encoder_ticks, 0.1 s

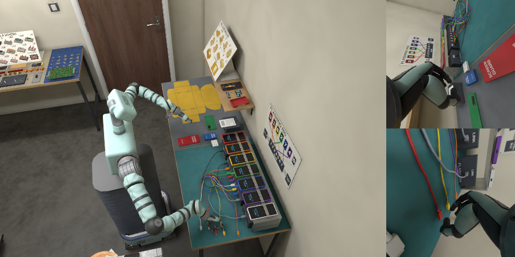R joints 18 74 -43 102 30 -72 68, 436 -522 25, -4 -61 -79, 100 -7 0, 12, tips 15 22 91, 14 57 92, 6 37 63. L joints 28 76 -39 121 51 -34 1, 486 259 145, 58 12 -81, -43 89 -17, 7, tips 15 -25 90, 15 -54 91, 6 -37 62. Torso joints 281. Base. Camera 196 -1119 1635, 15 65 -75, 97 -26 -3
2252,2894,1562,3204,2388,1227,2824,12,15,22,91,14,57,92,6,37,63,2364,2913,1605,3427,2624,1665,2062,7,15,-25,90,15,-54,91,6,-37,62,281,0,0,2048

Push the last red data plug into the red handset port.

2261,2887,1540,3189,2376,1233,2838,12,15,22,91,14,56,92,6,37,63,2364,2914,1605,3428,2625,1664,2062,8,16,-25,90,15,-54,91,6,-37,62,281,0,0,2048
